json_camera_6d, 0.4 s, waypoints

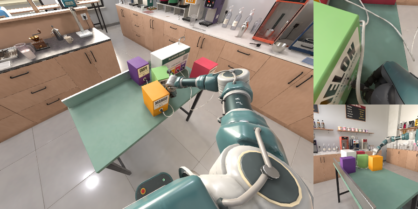R 77 -87 865, -55 32 78, 82 2 57, 0, tips 13 51 120, 14 68 127, 7 45 63, -10 43 56, -22 42 51. Base. Camera 691, -1 -61 -79
{"arm": {"position": [0.077, -0.087, 0.865], "rotation": [-0.167, -0.949, 0.269, 0.821, 0.017, 0.570], "gripper": 0.000, "thumb": [0.013, 0.051, 0.120], "index": [0.014, 0.068, 0.127], "middle": [0.007, 0.045, 0.063], "ring": [-0.010, 0.043, 0.056], "little": [-0.022, 0.042, 0.051]}, "base": [0.000, 0.000, 0.000]}

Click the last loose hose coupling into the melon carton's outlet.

{"arm": {"position": [0.066, -0.098, 0.865], "rotation": [-0.178, -0.956, 0.234, 0.802, -0.004, 0.597], "gripper": 0.000, "thumb": [0.020, 0.077, 0.103], "index": [0.025, 0.017, 0.100], "middle": [0.007, 0.045, 0.063], "ring": [-0.011, 0.042, 0.056], "little": [-0.021, 0.041, 0.051]}, "base": [0.000, 0.000, 0.000]}
